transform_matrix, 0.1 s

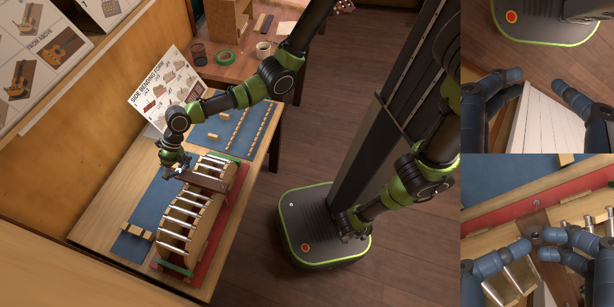R 665 -54 1013, 1 0 -100, -73 -68 -1, 8, tips 0 -15 129, 12 14 131, -12 7 130. L 35 220 661, 0 0 -100, -100 0 0, 34, tips 0 26 146, 12 -25 147, -12 -25 147. Base. Camera 483 480 1846, -1 -56 -83, -98 17 -10
right matrix: 0.684 -0.729 0.007 0.665 -0.729 -0.684 0.001 -0.054 0.004 -0.006 -1.000 1.013; gripper: 0.008; thumb: 0.000 -0.015 0.129; index: 0.012 0.014 0.131; middle: -0.012 0.007 0.130
left matrix: 0.000 -1.000 -0.003 0.035 -1.000 0.000 0.002 0.220 -0.002 0.003 -1.000 0.661; gripper: 0.034; thumb: 0.000 0.026 0.146; index: 0.012 -0.025 0.147; middle: -0.012 -0.025 0.147
base: 0.000 0.000 0.000

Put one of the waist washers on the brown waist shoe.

right matrix: 0.684 -0.729 0.008 0.665 -0.729 -0.684 0.001 -0.054 0.005 -0.006 -1.000 0.999; gripper: 0.000; thumb: 0.000 -0.013 0.128; index: 0.012 0.010 0.129
left matrix: 0.000 -1.000 -0.002 0.035 -1.000 0.000 0.002 0.221 -0.002 0.002 -1.000 0.660
base: 0.000 0.000 0.001
